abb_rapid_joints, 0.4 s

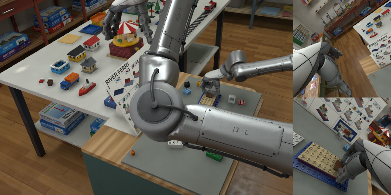R joints 3 59 -23 96 37 -43 31, 562 -536 57, 0 0 -100, 100 -5 0, 9, tips 17 33 122, 18 69 123, 7 47 80, -11 44 72. L joints 88 25 -38 95 52 -116 67, 674 -4 599, 0 0 -100, -100 0 0, 104, tips 9 10 133, 25 -112 135, 6 -113 135, -11 -113 131. Torso joints 914. Base. Camera 293 661 957, 37 -71 -60, -90 -42 -6
T_ROB_R: MoveAbsJ [3.1,59.0,-23.0,95.9,37.2,-43.0,31.2], vmax, fine, tool0;
T_ROB_R: g_MoveTo 8.9;
T_ROB_R: Set_thumb [16.7,32.6,122.3];
T_ROB_R: Set_index [18.3,68.6,123.4];
T_ROB_R: Set_middle [6.6,46.7,79.6];
T_ROB_R: Set_ring [-10.7,43.7,71.7];
T_ROB_L: MoveAbsJ [88.0,24.9,-38.5,95.1,51.9,-115.7,66.8], vmax, fine, tool0;
T_ROB_L: g_MoveTo 103.7;
T_ROB_L: Set_thumb [8.8,9.9,133.1];
T_ROB_L: Set_index [24.9,-112.5,134.8];
T_ROB_L: Set_middle [6.5,-112.5,135.3];
T_ROB_L: Set_ring [-11.4,-113.3,131.3];
Set_torso [914.1];
Set_base [0.0,0.0,0.0];

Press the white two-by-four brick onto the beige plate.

T_ROB_R: MoveAbsJ [3.5,59.2,-22.9,99.7,36.2,-46.0,32.9], vmax, fine, tool0;
T_ROB_R: g_MoveTo 17.2;
T_ROB_R: Set_thumb [15.7,25.5,122.3];
T_ROB_R: Set_index [17.3,75.7,123.4];
T_ROB_R: Set_middle [6.3,47.0,80.2];
T_ROB_R: Set_ring [-10.6,43.7,71.9];
T_ROB_L: MoveAbsJ [88.0,24.9,-38.4,95.2,51.9,-115.7,66.8], vmax, fine, tool0;
Set_base [0.0,-0.1,0.0];
